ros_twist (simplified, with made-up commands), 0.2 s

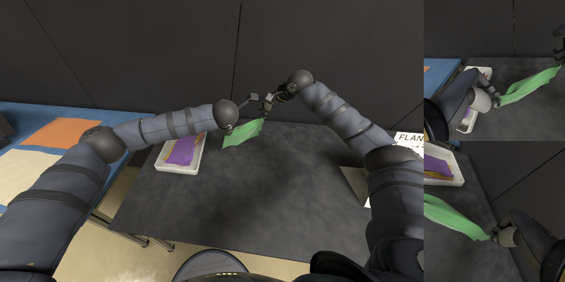R 632 -323 190, 3 -11 -99, 94 33 -1, 0, tips 11 41 125, 17 51 126, 6 45 63, -10 43 56, -22 42 51. L 560 -138 184, 11 -34 -93, -95 -31 0, 0, tips 14 -30 124, 18 -44 123, 7 -45 63, -10 -43 56, -22 -42 51. Base. Head -8 46. Camera 130 -12 580, 69 -10 -72, -14 -99 0

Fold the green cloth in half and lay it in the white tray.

right_twist: {linear: {x: 0.046, y: -0.003, z: 0.004}, angular: {x: -0.01, y: -0.03, z: 0.39}}
right_gripper: {position: 0.000}
right_thumb: {thumb_x: 0.000, thumb_y: 0.000, thumb_z: 0.000}
right_index: {index_x: 0.000, index_y: 0.000, index_z: 0.000}
right_middle: {middle_x: 0.000, middle_y: 0.000, middle_z: 0.000}
right_ring: {ring_x: 0.000, ring_y: 0.000, ring_z: 0.000}
right_little: {little_x: 0.000, little_y: 0.000, little_z: 0.000}
left_twist: {linear: {x: -0.028, y: -0.027, z: 0.000}, angular: {x: -0.01, y: 0.00, z: 0.37}}
left_gripper: {position: 0.000}
left_thumb: {thumb_x: 0.000, thumb_y: 0.000, thumb_z: 0.000}
left_index: {index_x: 0.000, index_y: 0.000, index_z: 0.000}
left_middle: {middle_x: 0.000, middle_y: 0.000, middle_z: 0.000}
left_ring: {ring_x: 0.000, ring_y: 0.000, ring_z: 0.000}
left_little: {little_x: 0.000, little_y: 0.000, little_z: 0.000}
cmd_vel: {linear: {x: 0.000, y: 0.000}, angular: {z: 0.00}}
head: {pan: 0.00, tilt: 0.00}
